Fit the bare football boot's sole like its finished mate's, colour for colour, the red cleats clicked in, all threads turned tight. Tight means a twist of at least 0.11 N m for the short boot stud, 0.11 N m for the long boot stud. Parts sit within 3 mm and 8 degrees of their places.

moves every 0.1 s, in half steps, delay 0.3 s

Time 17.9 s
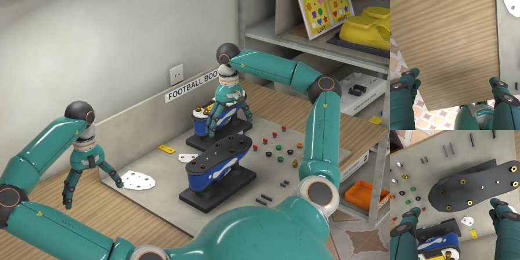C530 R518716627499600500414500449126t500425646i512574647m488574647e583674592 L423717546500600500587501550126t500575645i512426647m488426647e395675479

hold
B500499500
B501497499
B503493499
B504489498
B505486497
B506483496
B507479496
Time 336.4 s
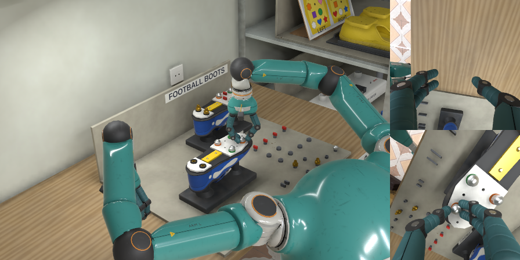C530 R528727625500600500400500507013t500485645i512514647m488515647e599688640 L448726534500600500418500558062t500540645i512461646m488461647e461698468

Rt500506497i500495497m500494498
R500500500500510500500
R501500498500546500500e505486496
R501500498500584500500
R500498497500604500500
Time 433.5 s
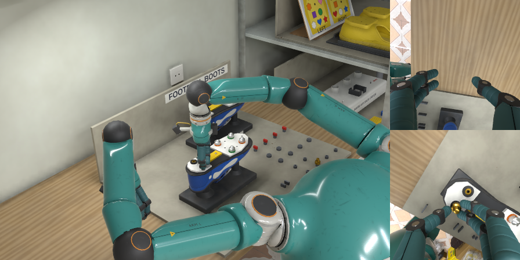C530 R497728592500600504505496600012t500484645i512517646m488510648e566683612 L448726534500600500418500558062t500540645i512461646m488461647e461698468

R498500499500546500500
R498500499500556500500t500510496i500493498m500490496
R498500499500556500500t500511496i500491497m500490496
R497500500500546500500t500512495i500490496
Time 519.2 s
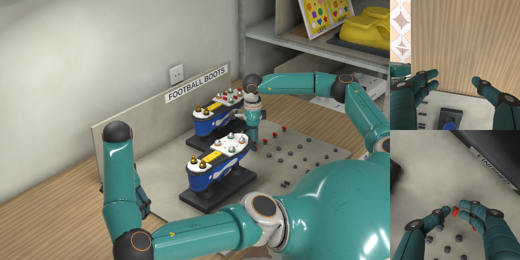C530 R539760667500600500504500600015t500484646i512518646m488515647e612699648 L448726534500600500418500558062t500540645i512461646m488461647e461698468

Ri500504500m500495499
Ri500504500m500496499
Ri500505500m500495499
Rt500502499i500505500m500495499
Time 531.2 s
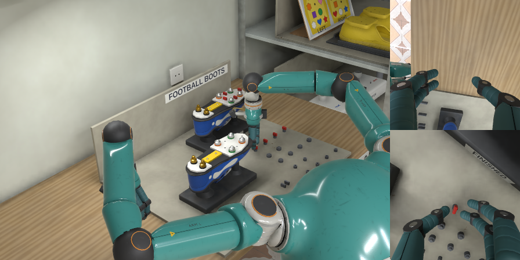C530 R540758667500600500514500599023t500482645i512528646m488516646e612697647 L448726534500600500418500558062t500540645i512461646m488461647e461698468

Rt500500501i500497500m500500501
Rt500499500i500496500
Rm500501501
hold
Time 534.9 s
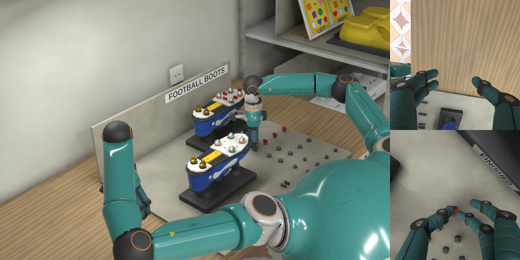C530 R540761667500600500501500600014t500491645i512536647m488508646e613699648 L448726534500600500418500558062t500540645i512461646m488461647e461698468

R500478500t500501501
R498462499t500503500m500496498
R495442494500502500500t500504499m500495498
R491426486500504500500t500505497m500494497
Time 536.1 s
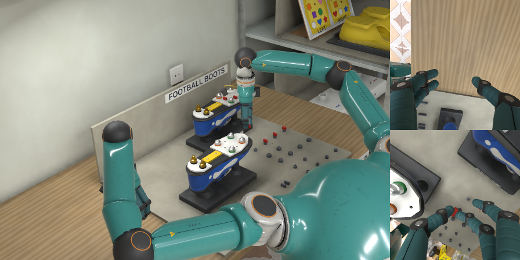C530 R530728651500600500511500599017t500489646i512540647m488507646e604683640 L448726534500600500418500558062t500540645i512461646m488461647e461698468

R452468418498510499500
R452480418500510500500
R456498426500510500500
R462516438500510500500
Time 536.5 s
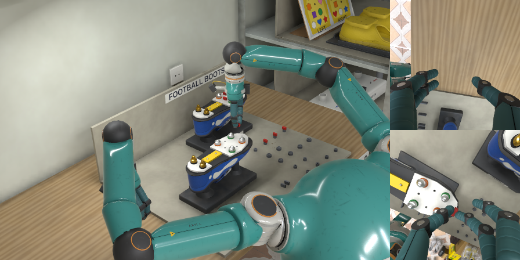C530 R520718634500600500519500598016t500490647i512540647m488507647e593677633 L448726534500600500418500558062t500540645i512461646m488461647e461698468

R474530458500508500500
R485536473500506500500
R493532490
R498522496e503502502
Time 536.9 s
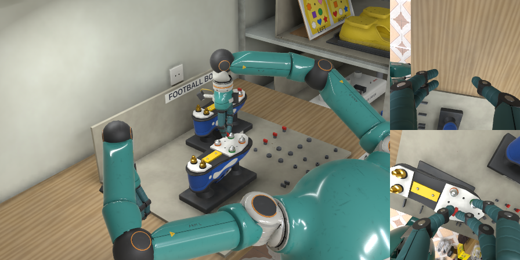C530 R513720621500600500525500597016t500491647i512540647m488507647e587676628 L448726534500600500418500558062t500540645i512461646m488461647e461698468

R500512500
hold
hold
hold
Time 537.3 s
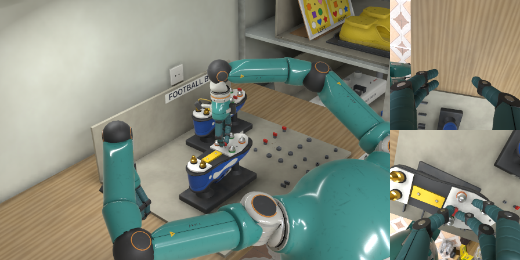C530 R511726618500600500527500596016t500491647i512540647m488507647e585678628 L448726534500600500418500558062t500540645i512461646m488461647e461698468

hold
hold
hold
R500498500
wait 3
R502504501498502503500
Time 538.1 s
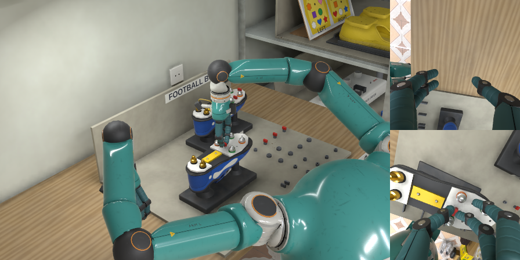C530 R511726618500600500527500596016t500491647i512540647m488507647e585678628 L448726534500600500418500558062t500540645i512461646m488461647e461698468

R504508501494502505500
R504508501
R502506501
R500504500
R500504500
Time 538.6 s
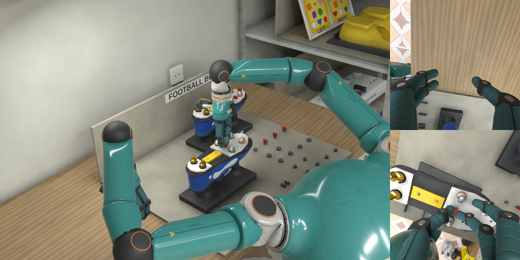C530 R512727618498600497528503596016t500491647i512540647m488507647e587679630 L448726534500600500418500558062t500540645i512461646m488461647e461698468

hold
R500506500
hold
R500504500
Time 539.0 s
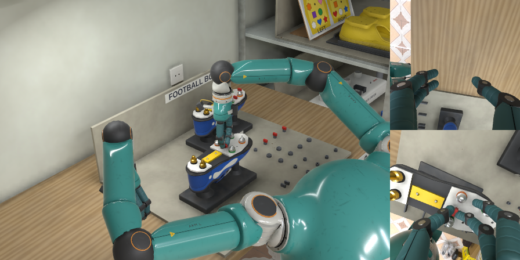C530 R512727618498600497528503596016t500491647i512540647m488507647e587679630 L448726534500600500418500558062t500540645i512461646m488461647e461698468

hold
Rt500497499i500501499m500499499
Rm500503500
Rt500497499
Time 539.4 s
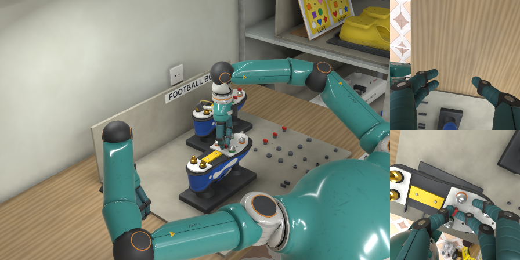C530 R512728618498600497528503596016t500491647i512540647m488507647e587679630 L448726534500600500418500558062t500540645i512461646m488461647e461698468

Rt500497499m500503500
Rt500496499m500503499
Rt500496499
Rt500495500m500503500
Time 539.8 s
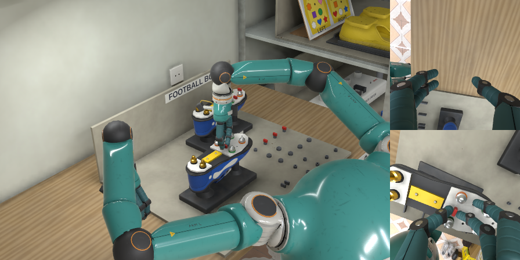C530 R512728618498600497528503596021t500488646i512541646m488510647e587679630 L448726534500600500418500558062t500540645i512461646m488461647e461698468

Rt500495500m500504500
Rt500495500m500504500
Rt500496500m500504500
Rm500505500
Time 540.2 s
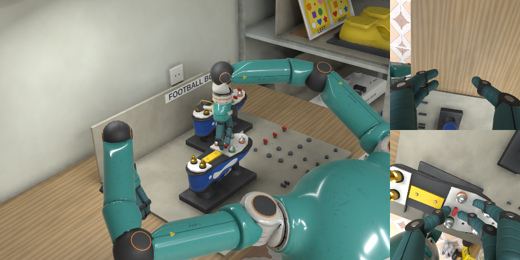C530 R512728618498600497528503596028t500482645i512541646m488513646e587679630 L448726534500600500418500558062t500540645i512461646m488461647e461698468

Rm500505501
Rm500504501
hold
R500498500t500501500i500496500m500501500
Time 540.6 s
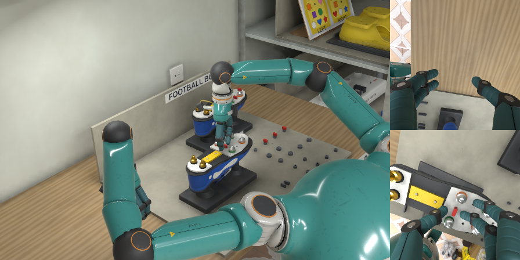C530 R512728618498600497528503596034t500478645i512541646m488517646e587679630 L448726534500600500418500558062t500540645i512461646m488461647e461698468

R500492500i500488500m500499500
R500486500i500488500m500499500
R500482500i500488500
R502480501i500489500
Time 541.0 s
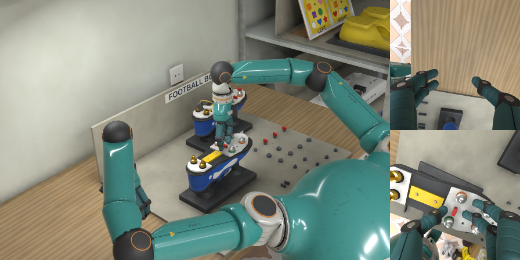C530 R512727619498600497528503596034t500478645i512537646m488520647e587679630 L448726534500600500418500558062t500540645i512461646m488461647e461698468

R505486506507500498500t500504499i500499500m500497499
R507494513511500496500t500514495i500493498m500490497
R509500517514500495500t500499500i500496500m500501500
R511502518515500494500
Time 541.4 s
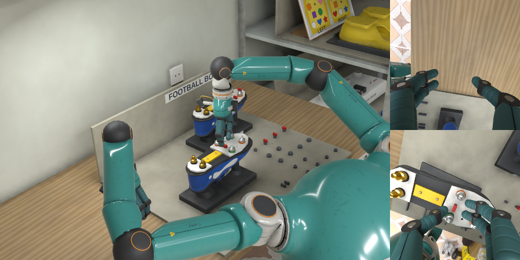C530 R513723619499600499528501596026t500479645i512525646m488519646e587677629 L448726534500600500418500558062t500540645i512461646m488461647e461698468

R509502512511500496500t500494502i500501501m500505501
R502506504t500497501i500499501
R502510501
R500512500i500498500
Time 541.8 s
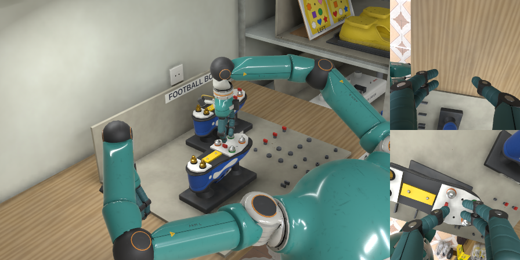C530 R515723623502600508528491596023t500480645i512522646m488519646e587676628 L448726534500600500418500558062t500540645i512461646m488461647e461698468

R500512500
R500518500
R500522503
R500526503
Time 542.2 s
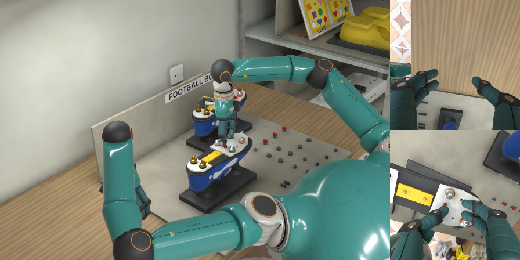C530 R515725623502600509528491596022t500480645i512520647m488519646e587676628 L448726534500600500418500558062t500540645i512461646m488461647e461698468

R499530504t500495503
R501532506t500493504
R500534507t500492505
R501536508t500490505
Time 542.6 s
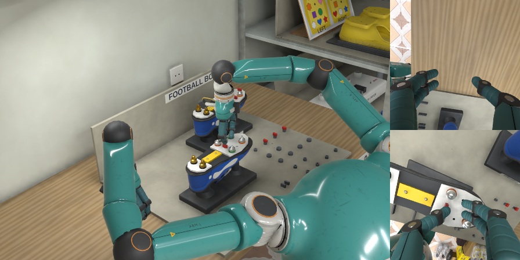C530 R515726622501600508528492596019t500484643i512520647m488519646e588677629 L448726534500600500418500558062t500540645i512461646m488461647e461698468

R501536508t500489505
R501536508504500495500t500487506
Rt500486506
Rt500485507
R501534508t500484507
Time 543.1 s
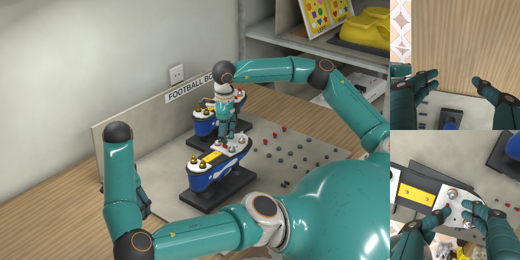C530 R515726622500600508528492596018t500484643i512520647m488519646e588677629 L448726534500600500418500558062t500540645i512461646m488461647e461698468

R501530508t500483507
R500524507t500482506
R501514506t500482506
R500504503t500482505
R498498499
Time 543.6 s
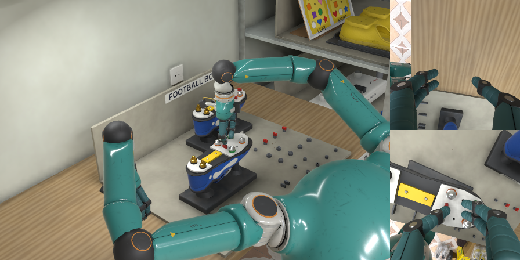C530 R515725623501600508528492596021t500482645i512520647m488519646e588677629 L448726534500600500418500558062t500540645i512461646m488461647e461698468

R498492496
R500480497t500492501
R502466504500502500500t500509497
R513468520500510500500t500513496
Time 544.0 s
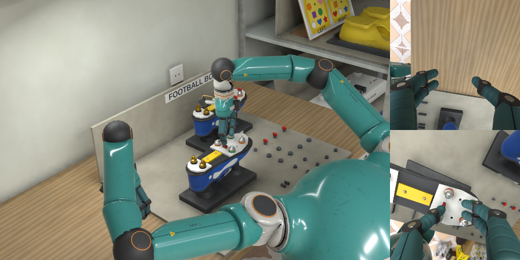C530 R515724623502600508528491596034t500469649i512520647m488519646e587676628 L448726534500600500418500558062t500540645i512461646m488461647e461698468

R527476541499522502500t500511496
R543496563499540504500t500506498e546494525
R552516577499554504500e557502534
R555530582499562504500e560510536
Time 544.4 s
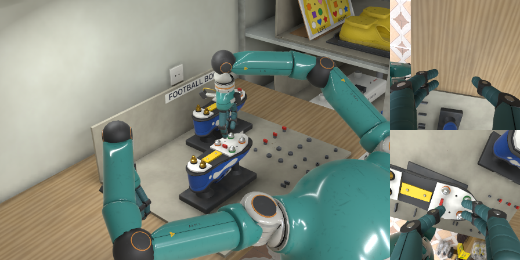C530 R518717627502600508535491593026t500476646i512520647m488519646e590674628 L448726534500600500418500558062t500540645i512461646m488461647e461698468

R557540584498564506500
R554546581498562506500
R552548580498562503500
R552554577498564503500
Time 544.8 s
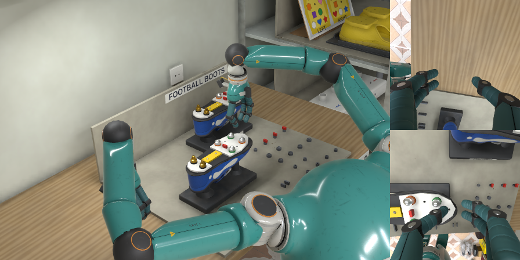C530 R529723645502600506572495569024t500479645i512520647m488519646e602676636 L448726534500600500418500558062t500540645i512461646m488461647e461698468

R550556576498564503500
R550560573498562503500
R546564568499562502500
R539566560499564502500e525526514
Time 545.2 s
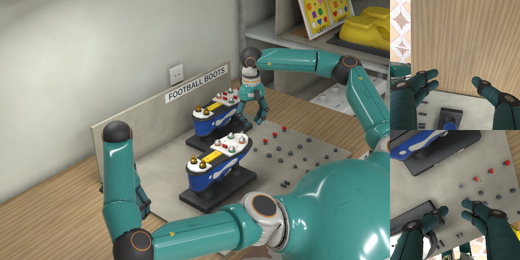C530 R540734662501600503596498528024t500479645i512520647m488519646e613682642 L448726534500600500418500558062t500540645i512461646m488461647e461698468

R532562550499562502500e516518509
R525554537499552502500e513522510
R516546525499538502500e508522509
R507536513499522502500e504514505
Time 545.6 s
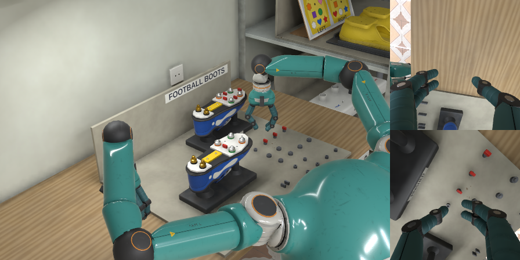C530 R549748675501600501598500480024t500479645i512520647m488519646e618687645 L448726534500600500418500558062t500540645i512461646m488461647e461698468

R504524505500508500500
R500512500500502500500
R500504500
hold
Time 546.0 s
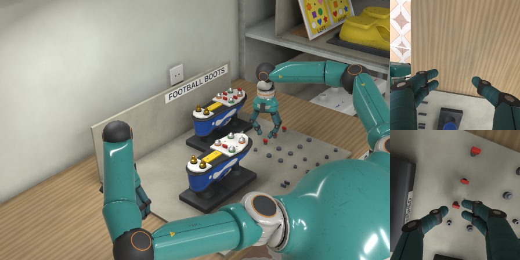C530 R552756679500600500592500462024t500479645i512520647m488519646e619691647 L448726534500600500418500558062t500540645i512461646m488461647e461698468

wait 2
R500510500501498498500
R502520501501496498500
R502520501
R502514501
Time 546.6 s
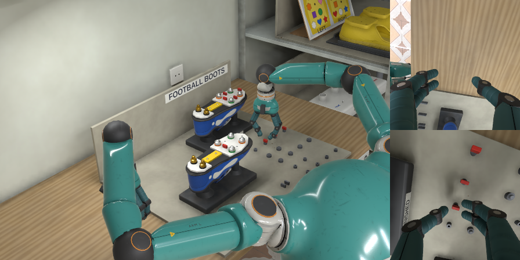C530 R552757679500600500592500462024t500479645i512520647m488519646e619691647 L448726534500600500418500558062t500540645i512461646m488461647e461698468

R500508500
R500504500
hold
hold
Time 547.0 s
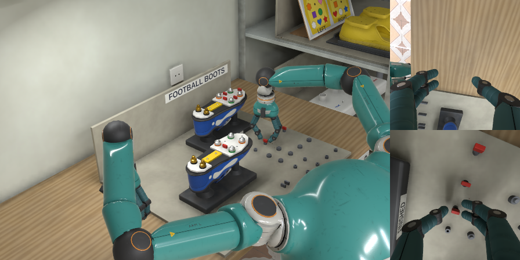C530 R552760679501600500593500463024t500479645i512520647m488519646e619693647 L448726534500600500418500558062t500540645i512461646m488461647e461698468

Rt500504501i500504500m500497501
Ri500505501
Rt500505500i500505501
Rt500504499i500505500m500497500
Ri500505500m500496500
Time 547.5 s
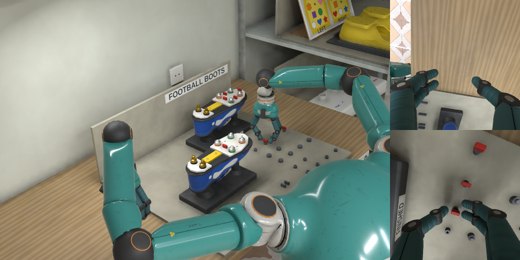C530 R552761679500600500593500463023t500480646i512521647m488519646e619693647 L448726534500600500418500558062t500540645i512461646m488461647e461698468

Ri500505500m500496500
Ri500505500m500496500
Rt500502500i500505500m500495499
Rt500503500i500505500m500494499
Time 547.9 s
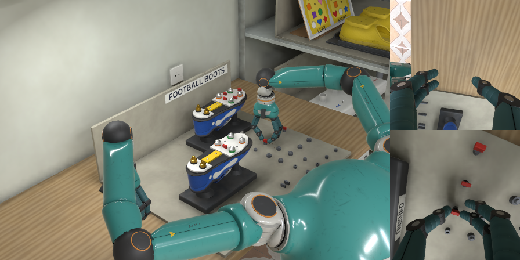C530 R552761679500600500593500463020t500485646i512528647m488515647e619693647 L448726534500600500418500558062t500540645i512461646m488461647e461698468

Rt500504500i500505500m500493498
Rt500505499i500505500
Ri500505500
Rt500505498i500505500
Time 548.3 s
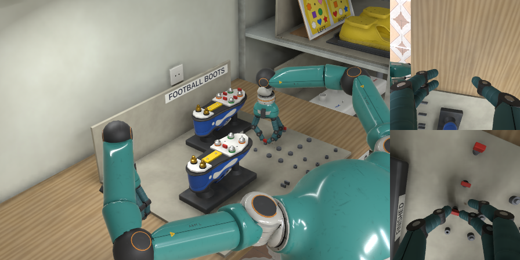C530 R552761679500600500593500463021t500485646i512533647m488514648e619693647 L448726534500600500418500558062t500540645i512461646m488461647e461698468

R500498500t500504497
R500492500
R498478499
R496464495
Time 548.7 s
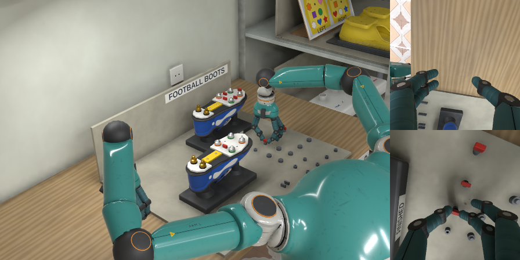C530 R552761679500600500593500463023t500486646i512539647m488514648e619693647 L448726534500600500418500558062t500540645i512461646m488461647e461698468

R490450480
R481440463
R472434444
R467434435
